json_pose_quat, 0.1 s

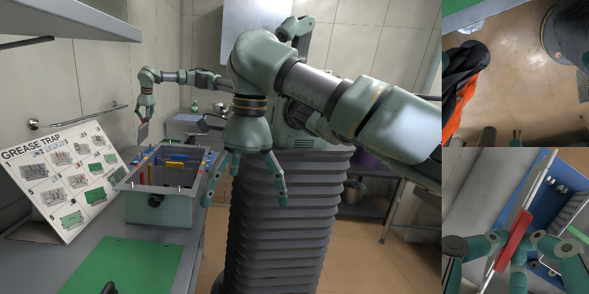R 637 -443 219, 12 -19 -97, -98 12 -14, 5, tips 0 -16 145, 7 6 144, -3 6 145. L 284 409 276, 0 0 -100, 0 -100 0, 142, tips 0 82 147, 71 -41 147, -71 -41 147. Base. Camera 382 790 492, -13 -94 -32, -99 11 7
{"right": {"position": [0.637, -0.443, 0.219], "rotation": [0.020, 0.655, -0.747, 0.112], "gripper": 0.005, "thumb": [0.000, -0.016, 0.145], "index": [0.007, 0.006, 0.144], "middle": [-0.003, 0.006, 0.145]}, "left": {"position": [0.284, 0.409, 0.276], "rotation": [0.000, 1.000, 0.000, -0.001], "gripper": 0.142, "thumb": [0.000, 0.082, 0.147], "index": [0.071, -0.041, 0.147], "middle": [-0.071, -0.041, 0.147]}, "base": [0.000, 0.000, 0.000]}

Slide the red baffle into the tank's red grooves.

{"right": {"position": [0.618, -0.385, 0.266], "rotation": [0.020, 0.710, -0.696, 0.106], "gripper": 0.036, "thumb": [0.000, 0.014, 0.125], "index": [-0.025, -0.015, 0.113], "middle": [0.030, -0.017, 0.109]}, "left": {"rotation": [0.001, 1.000, 0.000, -0.001]}}
